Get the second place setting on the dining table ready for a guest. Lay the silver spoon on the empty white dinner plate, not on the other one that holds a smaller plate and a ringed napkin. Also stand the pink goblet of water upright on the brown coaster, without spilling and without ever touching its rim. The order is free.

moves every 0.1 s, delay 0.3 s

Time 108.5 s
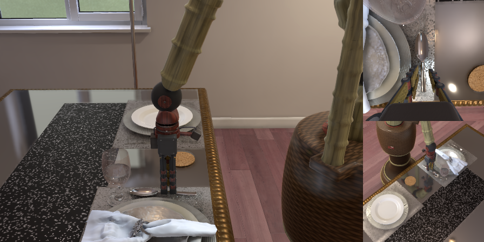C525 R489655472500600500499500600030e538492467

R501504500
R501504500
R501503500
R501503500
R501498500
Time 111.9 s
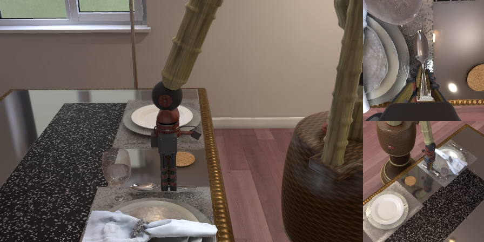C525 R490652474500600500500500600012e539491468

R498486551500500499500
R497493553
R498497554501500499500
R498498553
R498498553
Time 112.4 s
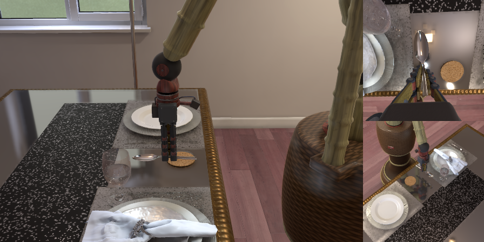C525 R490640495501600499500501600012e546483478

R497497554501499499500
R497497554
R497498554
R497498553
R498498553
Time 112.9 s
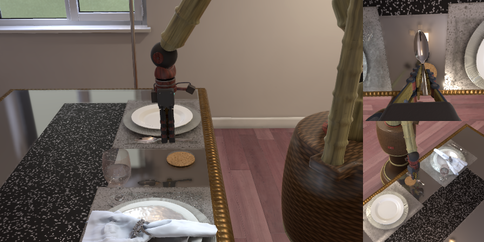C525 R488639524503600499499501600012e546488493

R498497553501500499500
R498497553
R497497553
R497498553
R497498553501500500500
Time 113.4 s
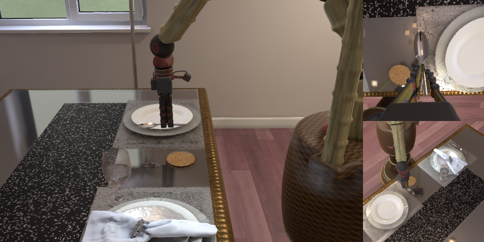C525 R486639552504600499499501600012e546495508

R497498553
R498501553
R498506551501500500500
R498514545
R498520538
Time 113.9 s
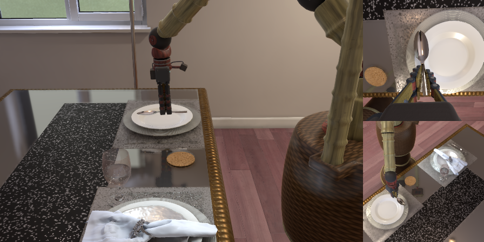C525 R484639580505600499499501600012e545506522

R499522525
R500519514502500500500
R501510504
R501502500
hold
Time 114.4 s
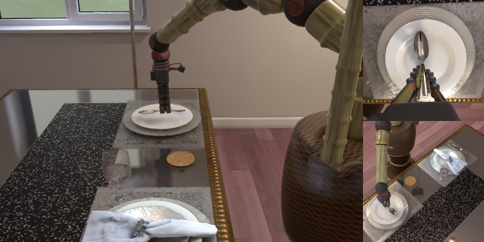C525 R483649601506600499499501600012e544525535

hold
hold
R501500499
R501502499
R501504499
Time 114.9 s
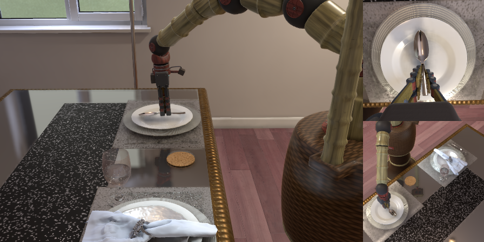C525 R483651601506600500499500600012e543528535

R501503500
R501502500
R502501499
R502501499
R502501499
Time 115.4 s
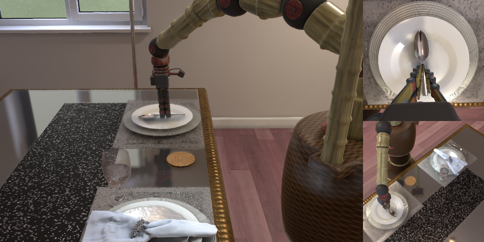C525 R483653601506600500499500600012e543529536

R502497499
R502497499
hold
hold
hold
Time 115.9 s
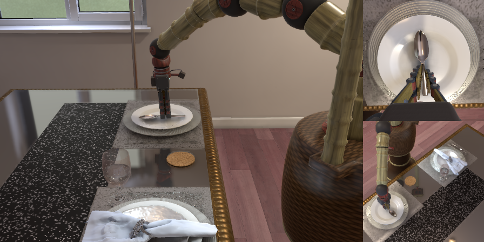C525 R483654601506600500499500600012e543530536

hold
R501498499500500501514
hold
hold
R502497500
hold
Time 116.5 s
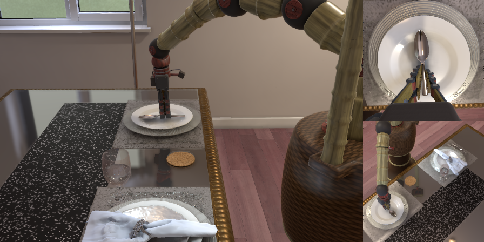C525 R483654601506600500499500600012e543530536

hold
R501493498500500500540
R501482496500500500540
R501470491500500501540
R502461481501500502540
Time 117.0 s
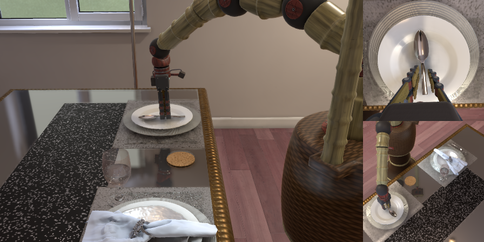C525 R483654601506600500499500600027e543529536

R502462469502501505540
R501470457503502507540
R501482450503503509540
R500490446504502509540
R500495446505503510540
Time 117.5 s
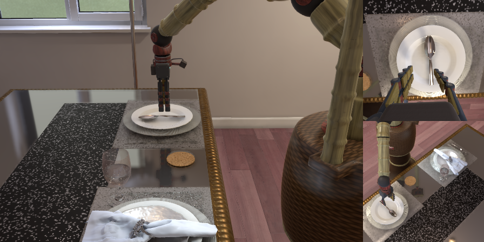C525 R483638591500600503500497600067e546513529

R500496445505503511540
R501496445505504512532
R501495445505504512500
R501495445504503513500
R500495445503503514500
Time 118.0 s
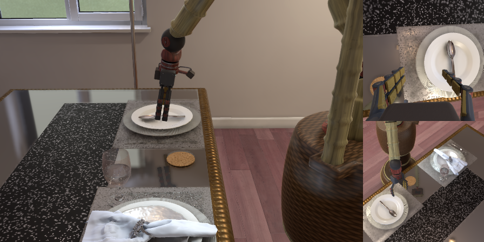C525 R482634560480597514508487599115e553489507

R501496452502502513500
R501497465501501510500
R500497475500501507500
R498496477500500507500
R499496476500500506500
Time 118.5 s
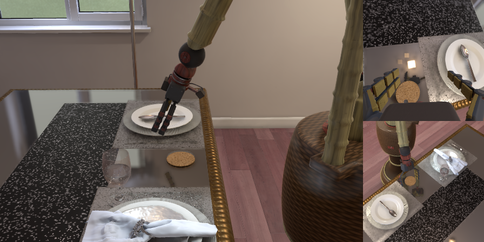C525 R482633536461590522516483597130e558482494

R499497475499500506500
R500497476499500506500
R501498477500499506500
R501497477500499507500
R501497478500500507500
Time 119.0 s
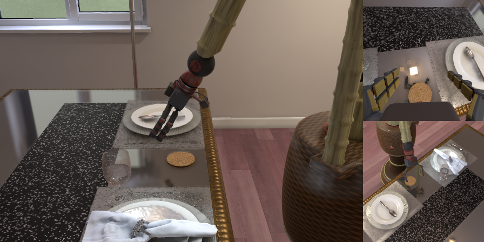C525 R481632523451584523519485597130e563483485

R501497473499500507500
R500496460498498510500
R500496448497497513500
R501496443496496514500
R501495443496495513500
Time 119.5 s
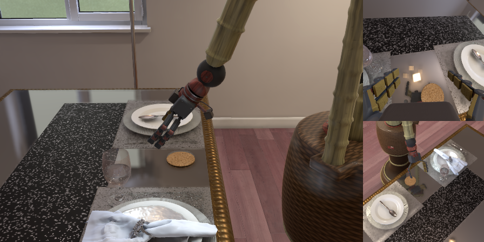C525 R481632511442578523521487597130e564483480

R500495444496493511500
R499496445496492509500
R498498448497491506500
R496499455498491504500
R492501467498493502500
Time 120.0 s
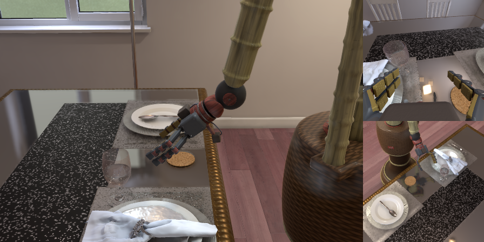C525 R480630482425564513515497599130e565485469

R492502481499495500500
R495501492
hold
hold
R494500500500500501472
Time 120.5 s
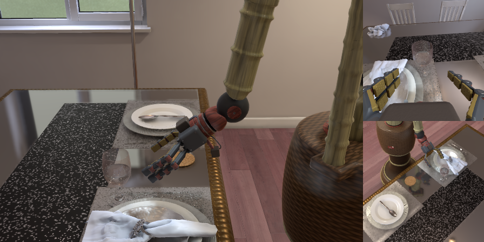C525 R477631464421561503504500600130e562488461

R485503500
R476507500
R471508500
R469509500
R469508499
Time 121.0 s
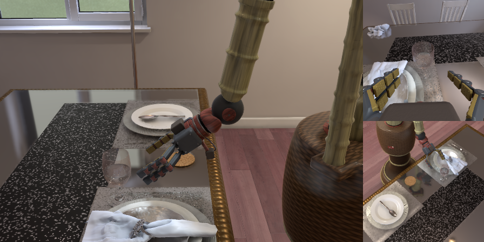C525 R472633464421561503503500600129e560490461

R472507499
R475506500
R482504500
R488501500
R495499500
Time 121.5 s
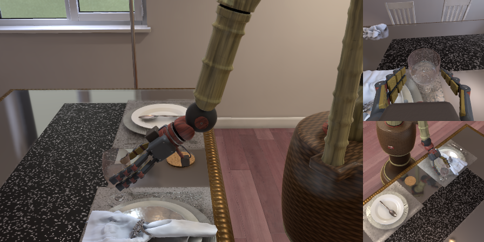C525 R454639464421561503503500600102e548499461

hold
hold
R501498499500500500460
R501499499500500500460
R501498500500500500460
R502498500
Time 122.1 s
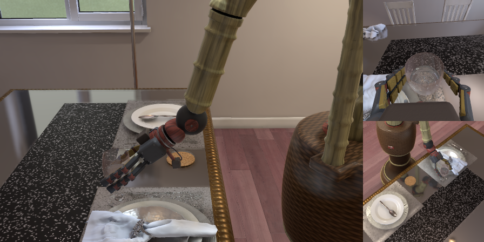C525 R451640465421561503503500600102e547500462

hold
R501498500500500500460
R501498500500500500460
R501498500500500500460
R502498499500500500490
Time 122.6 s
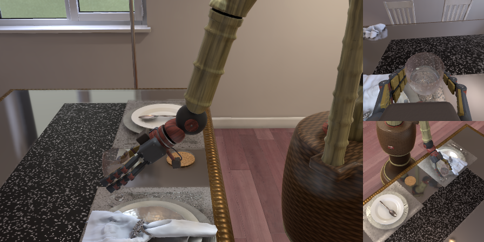C525 R451640464421561503503500600089e547500462

R502498499500500500490
R501498500500500500490
hold
R501499500
hold
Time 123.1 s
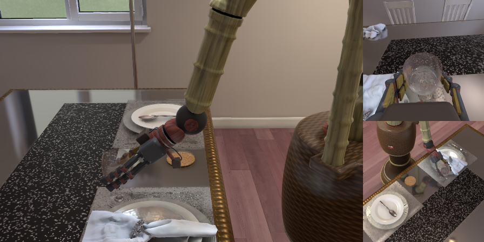C525 R451640464421561503503500600076e547500462

hold
hold
hold
hold
R502490501
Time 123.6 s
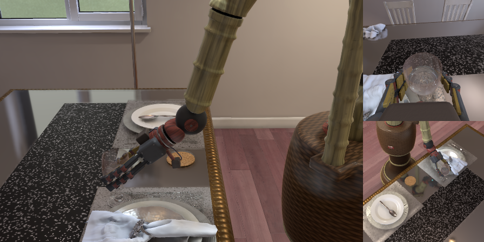C525 R451640464421561503503500600076e546500462

R504482503
R507472508
R513468514
R520471524
R527481533
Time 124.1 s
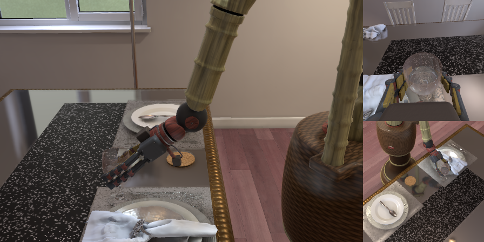C525 R451637465421562503503500600076e548498462

R530491538
R530496539
R531499539500500500500
R532498539
R533498539
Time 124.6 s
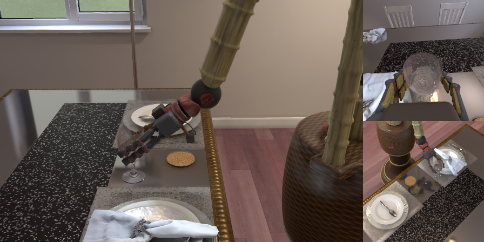C525 R462627478421561502503500600076e559488470

R532498539
R531498539
R532500539
R531501538
R530504536
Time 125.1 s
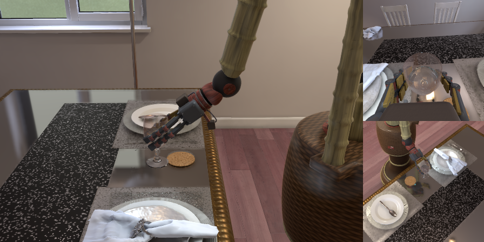C525 R480627501421561501502501600076e568485486

R524509530501500500500
R518514523
R512516514
R507513507
R504507502
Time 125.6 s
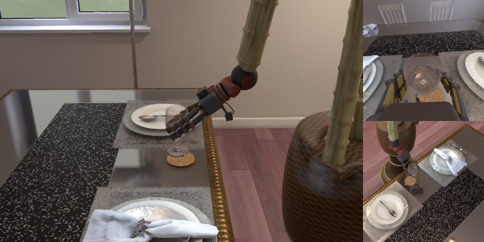C525 R494629518421561501502501600076e572487497

hold
hold
hold
hold
R500500500
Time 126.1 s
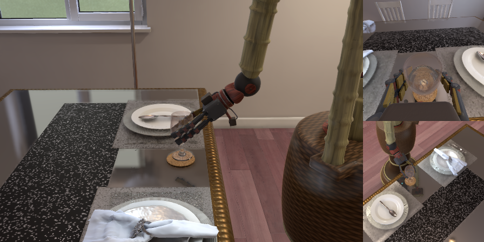C525 R497636522421561502502500600076e571492502

R499502500500501500500
R499503500
R499502500
R500502500
R501501500
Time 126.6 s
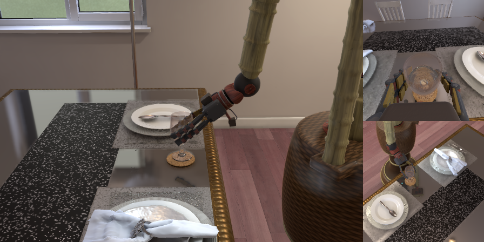C525 R496637522421561502503500600076e570493503

R502501500
R502501500
R502501499
R502498499
hold
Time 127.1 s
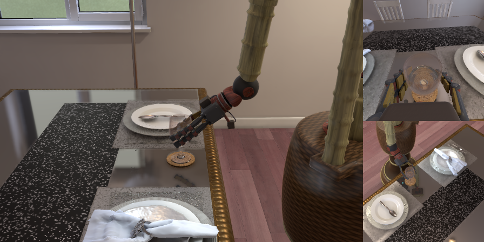C525 R496639522421561502503500600076e569495503

hold
hold
hold
hold
R501498500500500499520
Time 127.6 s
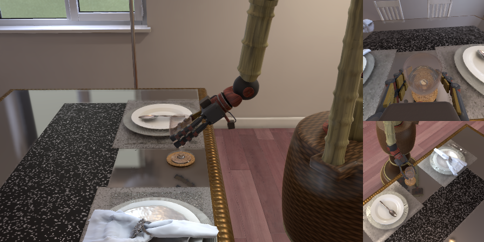C525 R496639522421561502503500600076e569495503

hold
hold
hold
hold
hold
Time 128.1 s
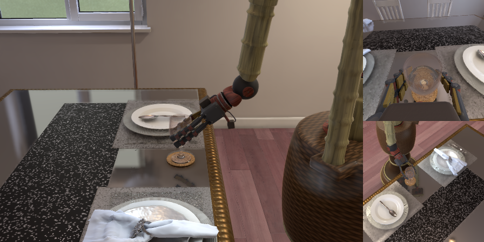C525 R496639522421562502503500600077e569494503

hold
hold
R506495499500500501514
R514489499
R524481499
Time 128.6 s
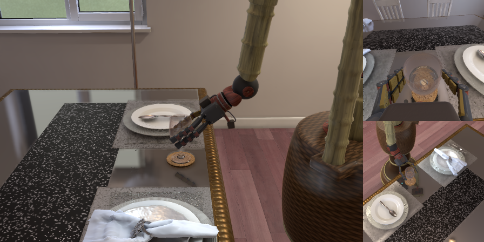C525 R496639522422562502503500600098e569494503

R532473499
R537470499
R539469499
R535472499
R529477500
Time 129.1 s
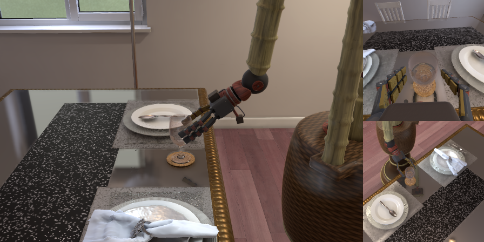C525 R505632522421561502503500600102e577488502

R519485500500500499500
R509493500
R502497500
hold
hold
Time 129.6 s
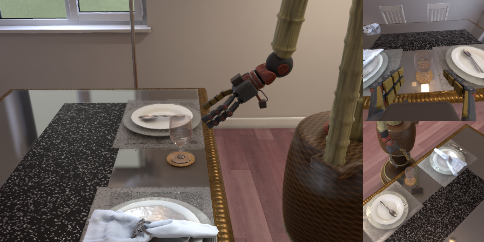C525 R521620521421562503503500600112e591476497

hold
hold
hold
hold
hold
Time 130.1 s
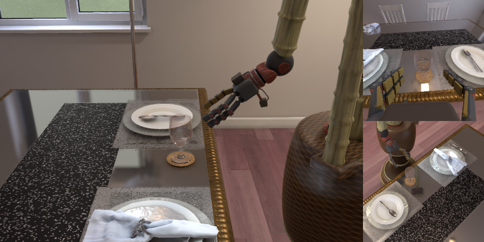C525 R521619521422562503503500600112e591475496

hold
hold
hold
hold
hold
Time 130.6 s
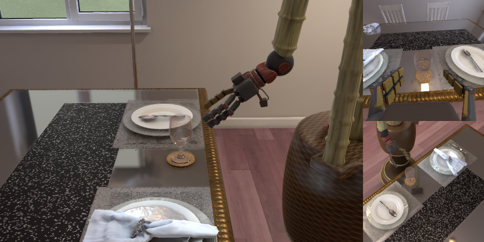C525 R521619521422562503503500600112e591476496

hold
hold
hold
hold
hold
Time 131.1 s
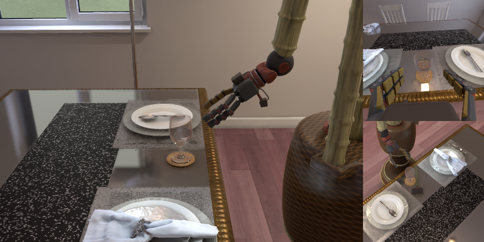C525 R521619521422562503503500600112e591476496

done
